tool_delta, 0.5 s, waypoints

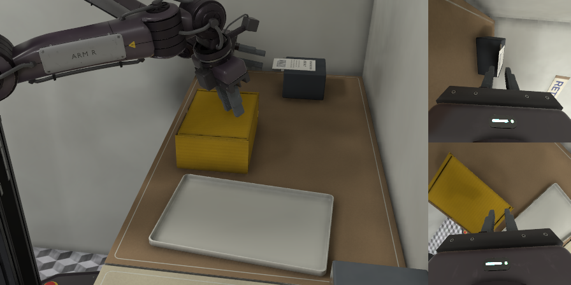R 35 450 901, 28 94 20, 58 0 -81, 22. L 121 508 1310, 97 17 -16, 17 -99 -3, 24. Base. Camera 593, 0 51 86, 100 1 0

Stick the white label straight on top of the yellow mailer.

R500500500 L498502537500500500500 B500500500
